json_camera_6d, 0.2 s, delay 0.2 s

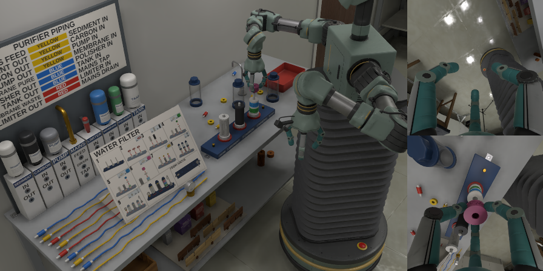R 231 -226 1963, 6 79 61, 68 42 -61, 37, tips 0 -26 146, 23 13 146, -23 13 146. L 322 39 1396, 6 79 61, -70 -40 59, 69, tips 0 43 147, 37 -21 147, -37 -21 147. Base. Camera 2017, -6 -79 -60
{"right": {"position": [0.231, -0.226, 1.963], "rotation": [0.734, -0.450, 0.508, 0.676, 0.416, -0.608], "gripper": 0.037, "thumb": [0.000, -0.026, 0.146], "index": [0.023, 0.013, 0.146], "middle": [-0.023, 0.013, 0.146]}, "left": {"position": [0.322, 0.039, 1.396], "rotation": [-0.714, 0.456, -0.531, -0.698, -0.404, 0.592], "gripper": 0.069, "thumb": [0.000, 0.043, 0.147], "index": [0.037, -0.021, 0.147], "middle": [-0.037, -0.021, 0.147]}, "base": [0.000, 0.000, 0.000]}

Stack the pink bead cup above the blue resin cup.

{"right": {"position": [0.233, -0.208, 1.979], "rotation": [0.735, -0.450, 0.508, 0.676, 0.416, -0.609], "gripper": 0.022, "thumb": [0.000, -0.018, 0.143], "index": [0.013, 0.008, 0.142], "middle": [-0.014, 0.008, 0.142]}, "left": {"position": [0.322, 0.039, 1.396], "rotation": [-0.714, 0.456, -0.531, -0.698, -0.404, 0.591], "gripper": 0.070, "thumb": [0.000, 0.043, 0.147], "index": [0.037, -0.022, 0.147], "middle": [-0.037, -0.022, 0.147]}, "base": [0.000, 0.000, 0.000]}
